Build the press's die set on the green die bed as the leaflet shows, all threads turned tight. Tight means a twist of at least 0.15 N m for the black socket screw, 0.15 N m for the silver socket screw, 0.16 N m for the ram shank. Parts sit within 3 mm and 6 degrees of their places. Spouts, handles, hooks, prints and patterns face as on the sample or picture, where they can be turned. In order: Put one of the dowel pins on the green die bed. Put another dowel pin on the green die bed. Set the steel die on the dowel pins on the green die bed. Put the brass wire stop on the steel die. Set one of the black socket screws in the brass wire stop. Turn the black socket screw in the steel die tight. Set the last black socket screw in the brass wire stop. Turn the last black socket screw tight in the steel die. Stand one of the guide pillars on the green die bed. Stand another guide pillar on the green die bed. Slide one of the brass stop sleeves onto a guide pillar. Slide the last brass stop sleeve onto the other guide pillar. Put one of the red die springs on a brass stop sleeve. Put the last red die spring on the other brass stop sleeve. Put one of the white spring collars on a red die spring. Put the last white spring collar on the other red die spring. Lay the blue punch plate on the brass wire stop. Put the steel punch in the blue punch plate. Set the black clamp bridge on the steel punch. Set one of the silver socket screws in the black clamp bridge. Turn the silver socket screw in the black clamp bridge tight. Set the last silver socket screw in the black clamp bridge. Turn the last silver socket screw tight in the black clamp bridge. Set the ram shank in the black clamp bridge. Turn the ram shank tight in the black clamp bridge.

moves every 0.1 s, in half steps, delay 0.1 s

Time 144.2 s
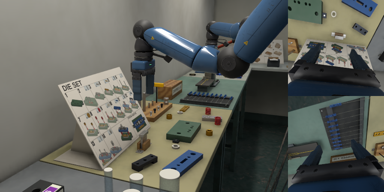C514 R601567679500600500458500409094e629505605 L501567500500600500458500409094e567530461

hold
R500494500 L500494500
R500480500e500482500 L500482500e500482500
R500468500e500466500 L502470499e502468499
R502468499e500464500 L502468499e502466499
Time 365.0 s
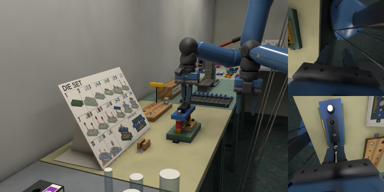C514 R545583540500600500403500524014e617537573 L597585507500600500592500460044e640529439

R500500500500384500500
R500500500500384500500
R500500500500384500500
R502500499500384500500
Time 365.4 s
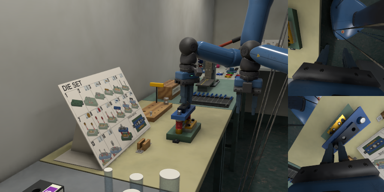C514 R545583540500600500421500439018e617537573 L597585507500600500592500460044e640529439

R502498499500384500500
R500498500500384500500
R500500500500386500500
R500500500500384500500
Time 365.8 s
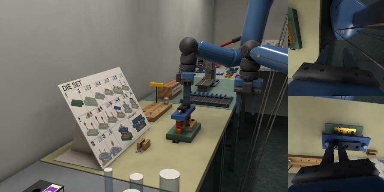C514 R546583540500600500498500400018e617537573 L597585507500600500592500460044e639529439

R500500500500384500500
R500500500500384500500
R500500500500384500500
R500498500501384502500
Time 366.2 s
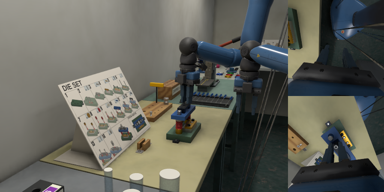C514 R546583540500600500576500435018e617537573 L597585507500600500592500460044e640529439

R500498500501386502500
R500500500500386500500
R500500500500384500500
R500500500500384500500
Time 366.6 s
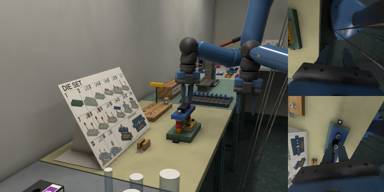C514 R546583540500600500598500518018e617537573 L597585507500600500592500460044e640529439

R500500500500384500500
R500500500500384500500
R500500500500384500500
R500498500500386500500
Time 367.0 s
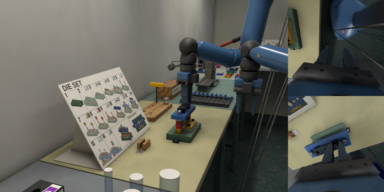C514 R545583540500600500548500588018e617537573 L597585507500600500592500460044e640529439

R500498500501396502482
hold
R501500502500508500500
R501500502499562498500
